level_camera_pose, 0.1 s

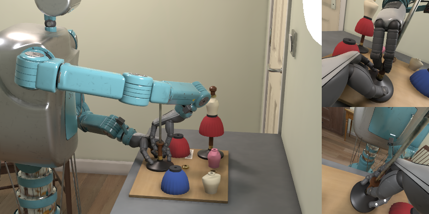R 3 644 1648, -12 96 -25, -91 0 42, 12, tips 15 33 125, 24 60 126, 6 59 126. L 1 694 1652, 37 49 -79, -91 1 -42, 33, tips 18 -14 124, 16 -80 125, 6 -44 73. Base. Camera 1504, 0 29 96, 100 -1 0
R501661662488596475409500542012t500500500i500500500m500500500 L500673663537549421409501458033t500500500i500500500m500500500 B500500500

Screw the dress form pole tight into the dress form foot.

R501661662488596475409500542000i500495500m500499500 L500675663536550421409501458034t497501500i499500500m500500499
